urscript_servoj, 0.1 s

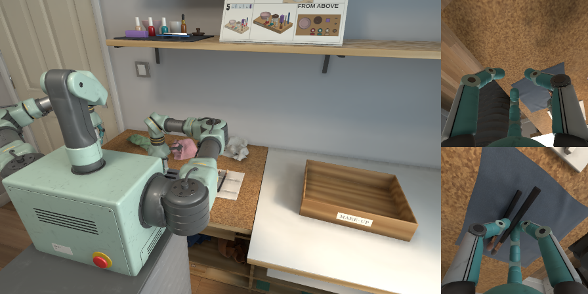R joints 92 -2 -95 80 -120 104 50, 478 95 43, 0 0 -100, -100 2 0, 5, tips 0 -16 147, 6 4 146, -6 4 145. L joints 100 65 -81 109 -129 134 -4, 429 369 171, 1 0 -100, 100 -1 1, 40, tips 0 28 147, 24 -14 146, -24 -14 146. Torso joints 268. Base. Camera -337 -390 666, 85 22 -47, 26 -97 1
servoj([1.5999, -0.0273, -1.6514, 1.3989, -2.0946, 1.8077, 0.8795]) # right
rq_move(247) # right
set_thumb([0.000, -0.016, 0.147]) # right
set_index([0.006, 0.004, 0.146]) # right
set_middle([-0.006, 0.004, 0.145]) # right
servoj([1.7467, 1.1422, -1.4100, 1.9062, -2.2594, 2.3306, -0.0738]) # left
rq_move(184) # left
set_thumb([0.000, 0.028, 0.147]) # left
set_index([0.024, -0.014, 0.146]) # left
set_middle([-0.024, -0.014, 0.146]) # left
set_torso([0.268])
set_base([0.000, 0.000, 0.0000])

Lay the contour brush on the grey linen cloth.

servoj([1.5864, -0.0317, -1.6566, 1.3941, -2.1024, 1.7971, 0.8865]) # right
rq_move(255) # right
set_thumb([0.000, -0.005, 0.141]) # right
set_index([-0.006, -0.004, 0.138]) # right
set_middle([0.006, -0.003, 0.138]) # right
set_index([0.025, -0.014, 0.147]) # left
set_middle([-0.024, -0.014, 0.147]) # left
